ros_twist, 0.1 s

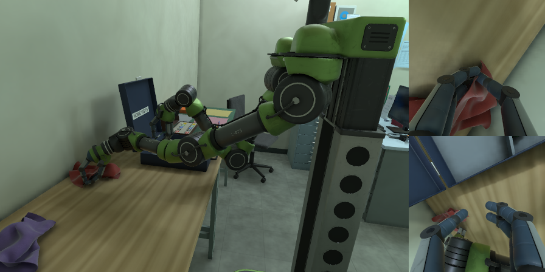R 585 -139 992, 27 -1 -96, -91 33 -26, 31, tips 0 -25 145, 12 24 146, -12 24 147. L 827 42 842, 41 23 -88, 77 44 47, 0, tips 0 6 145, 12 -3 146, -12 -2 147. Base. Camera 224 885 1356, 15 -94 -31, -98 -17 5

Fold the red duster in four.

right_twist: {linear: {x: 0.000, y: 0.000, z: 0.000}, angular: {x: 0.00, y: 0.00, z: 0.00}}
right_gripper: {position: 0.032}
right_thumb: {thumb_x: 0.000, thumb_y: 0.000, thumb_z: 0.000}
right_index: {index_x: 0.000, index_y: 0.000, index_z: 0.000}
right_middle: {middle_x: 0.000, middle_y: 0.000, middle_z: 0.000}
left_twist: {linear: {x: -0.006, y: 0.004, z: 0.014}, angular: {x: 0.00, y: -0.04, z: -0.04}}
left_gripper: {position: 0.000}
left_thumb: {thumb_x: 0.000, thumb_y: 0.000, thumb_z: 0.000}
left_index: {index_x: 0.000, index_y: 0.000, index_z: 0.000}
left_middle: {middle_x: 0.000, middle_y: 0.000, middle_z: 0.000}
cmd_vel: {linear: {x: 0.000, y: 0.000}, angular: {z: 0.00}}
